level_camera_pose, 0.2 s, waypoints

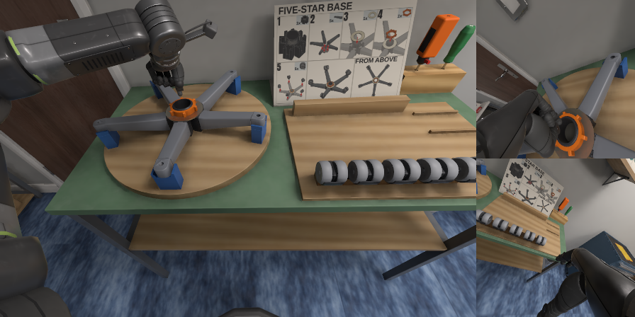R 426 175 11, 0 100 0, 37 0 93, 96, tips 15 -12 123, 21 106 124, 4 106 125, -13 107 122, -28 104 102. L -188 296 524, -3 100 5, 48 6 -88, 0, tips 21 -44 80, 18 -48 125, 6 -43 74, -10 -40 67, -22 -38 60. Base. Head 22 39. Camera 429, -5 75 66, 100 7 0
R606544253500600500537500593096t500500500i500500500m500500500r500500500l500500500 L453574381497600505548506412000t500500500i500500500m500500500r500500500l500500500 B500500500 E500500

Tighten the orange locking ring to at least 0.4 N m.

hold
